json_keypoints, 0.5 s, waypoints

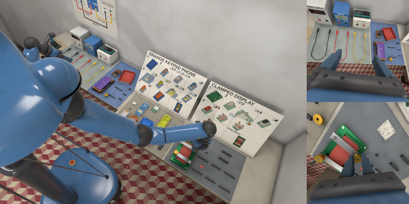R 459 -629 862, 0 0 -100, 80 -60 0, 25. L 452 329 1029, 64 -7 -76, -11 -99 0, 94. Base. Camera -91 -599 1879, 54 27 -80, 54 -84 8
{"right": {"points": [459.2, -628.7, 982.4, 441.2, -615.1, 862.5, 476.9, -642.1, 862.4]}, "left": {"points": [374.7, 337.8, 1120.4, 445.3, 272.4, 1028.8, 457.8, 385.7, 1028.5]}, "base": [0.0, 0.0, 0.000]}

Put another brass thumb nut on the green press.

{"right": {"points": [459.2, -628.9, 981.0, 463.0, -613.3, 861.0, 455.5, -644.1, 861.0]}, "left": {"points": [375.1, 337.5, 1120.4, 445.7, 272.1, 1028.7, 458.2, 385.5, 1028.4]}, "base": [0.0, 0.1, 0.000]}
